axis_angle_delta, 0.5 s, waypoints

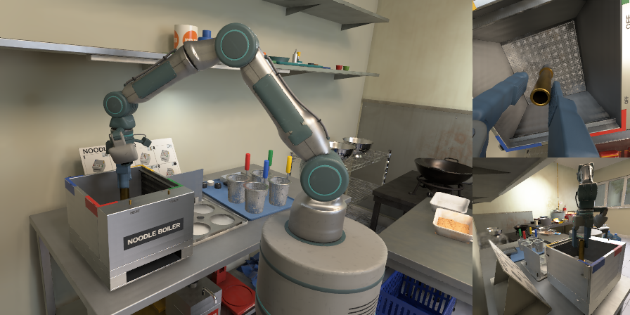R 423 450 236, 1 0 -100, -94 33 -1, 41. Base. Camera -539 642 602, 82 -51 -27, -51 -86 6

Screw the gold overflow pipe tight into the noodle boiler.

position: 0.4 -1.6 0.1; rotation: -0.01 0.00 1.00 67.3
base: 0.0 0.0 0.0
